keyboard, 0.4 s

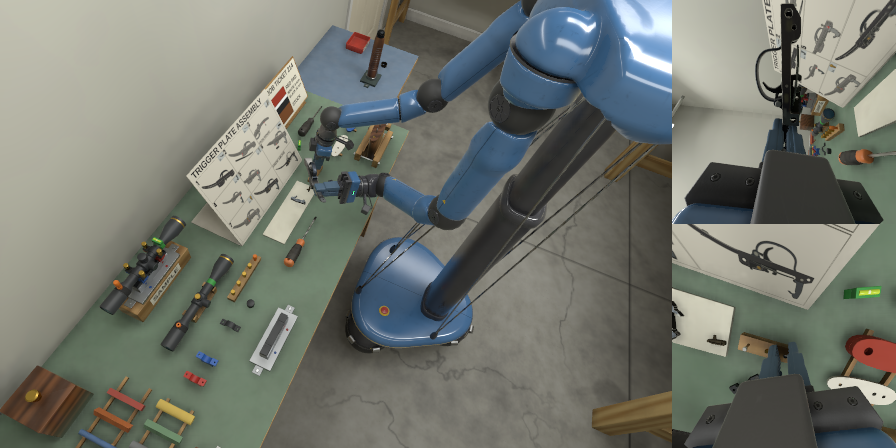R 61 1116 978, -14 99 -1, -8 0 100, 14. L 61 977 752, -95 -13 -27, -8 98 -17, 7. Base. Camera 1150, 10 84 54, 99 -12 0

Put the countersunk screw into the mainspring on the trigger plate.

R> f4 L> x7
